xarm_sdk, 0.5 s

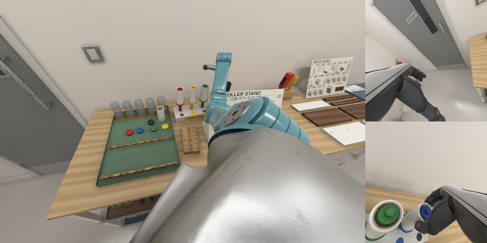R 268 -796 212, 2 0 -100, 12 -99 1, 42, tips 15 19 124, 21 75 125, 4 76 125. L 458 335 529, 0 0 -100, -100 0 0, 96, tips 15 12 123, 21 -106 124, 4 -106 125. Base. Head -58 46. Camera 78 -68 617, 37 -59 -72, -85 -53 0
right.set_servo_cartesian([268.0, -796.3, 212.3, 179.7, -1.3, 6.9])
right.set_gripper_position(369)
right.move_thumb(15.0, 18.8, 124.0)
right.move_index(21.3, 75.3, 125.1)
right.move_middle(4.2, 75.6, 124.8)
left.set_servo_cartesian([458.2, 334.7, 529.1, -180.0, -0.1, -90.0])
left.set_gripper_position(850)
left.move_thumb(15.1, 12.0, 123.1)
left.move_index(21.2, -105.7, 124.2)
left.move_middle(4.1, -106.2, 125.3)
base.move(0.0, 0.0, 0.0)
head.move(-58.1, 45.8)

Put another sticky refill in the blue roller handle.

right.set_servo_cartesian([268.3, -796.3, 211.8, 179.8, -1.2, 6.9])
right.set_gripper_position(409)
right.move_thumb(15.2, 15.9, 124.2)
right.move_index(21.2, 77.7, 125.3)
right.move_middle(4.1, 78.5, 125.1)
left.set_servo_cartesian([458.3, 334.4, 529.0, -180.0, -0.1, -90.0])
